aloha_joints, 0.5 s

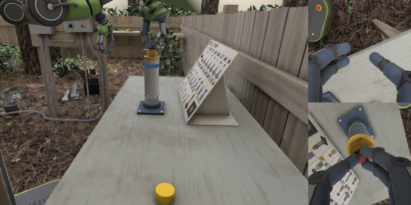R joints -4 6 108 -32 -95 -124, 517 -240 267, -2 6 -100, -50 87 6, 1, tips 0 -9 145, 12 9 147, -12 9 147. L joints -4 -1 103 -16 -65 -154, 521 221 192, 0 0 -100, 94 34 0, 29, tips 0 24 145, 12 -23 147, -12 -23 146. Torso joints 816. Base. Camera 34 -935 365, 54 76 -37, 82 -57 1
[-0.063, -0.018, 1.797, -0.287, -1.139, -2.691, 0.23, 0.000, 0.024, 0.145, 0.012, -0.023, 0.147, -0.012, -0.023, 0.146, -0.071, 0.108, 1.885, -0.563, -1.656, -2.163, 0.01, 0.000, -0.009, 0.145, 0.012, 0.009, 0.147, -0.012, 0.009, 0.147, 0.816, 0.000, 0.000, 0.000]

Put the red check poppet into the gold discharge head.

[-0.064, -0.017, 1.797, -0.288, -1.141, -2.691, 0.23, 0.000, 0.024, 0.145, 0.012, -0.023, 0.147, -0.012, -0.023, 0.146, -0.081, 0.102, 1.888, -0.565, -1.659, -2.154, 0.34, 0.000, -0.034, 0.146, 0.012, 0.032, 0.147, -0.012, 0.032, 0.147, 0.816, 0.000, 0.000, 0.000]
